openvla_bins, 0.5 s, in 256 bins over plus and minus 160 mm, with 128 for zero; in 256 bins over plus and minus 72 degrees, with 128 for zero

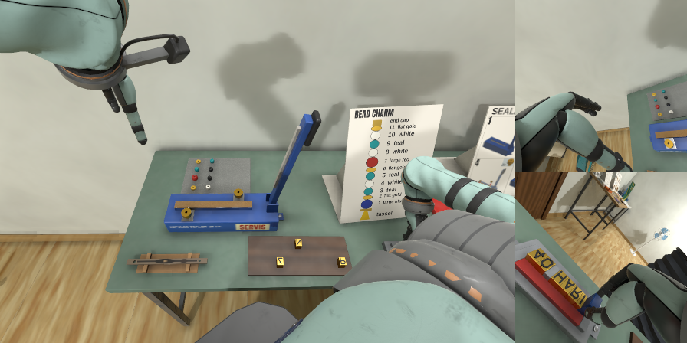R 397 197 637, -3 66 75, 3 75 -66, 10, tips 14 24 105, 12 55 105, 5 38 52. L -196 -79 371, -3 65 76, 59 62 -52, 81, tips 13 10 103, 18 -89 104, 3 -90 105. Base. Camera 661, 2 -65 -76

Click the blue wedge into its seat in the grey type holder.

128 125 123 128 128 128 72 128 110 131 127 146 131 128 128 130 128 128 128 128 128 128 255 128 128 128 128 128 128 128 128 128 128 128 128
